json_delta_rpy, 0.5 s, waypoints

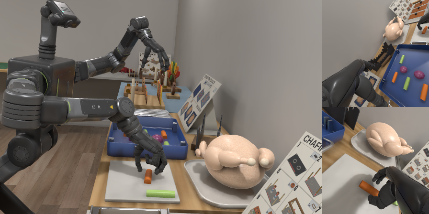R 484 -281 905, -1 0 -100, 100 6 -1, 39, tips 15 20 124, 24 74 125, 6 74 125, -10 41 66, -21 39 59. L 421 291 1183, 0 0 -100, -91 42 0, 96, tips 15 12 123, 21 -106 124, 4 -106 125, -13 -107 122, -28 -104 102. Base. Camera 574 -1347 1349, -6 98 -21, 99 8 8

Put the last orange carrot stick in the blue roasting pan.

{"right": {"position": {"x": 0.1, "y": -0.2, "z": -18.1}, "rotation": {"roll": 0.0, "pitch": -0.1, "yaw": 0.0}, "thumb": {"thumb_x": 0.1, "thumb_y": -0.2, "thumb_z": 0.0}, "index": {"index_x": 0.0, "index_y": 0.1, "index_z": 0.0}, "ring": {"ring_x": 0.0, "ring_y": 0.0, "ring_z": -0.4}, "little": {"little_x": 0.3, "little_y": -0.1, "little_z": 0.0}}, "left": {"position": {"x": 0.1, "y": 0.1, "z": 0.0}, "rotation": {"roll": 0.1, "pitch": 0.0, "yaw": 0.0}}}
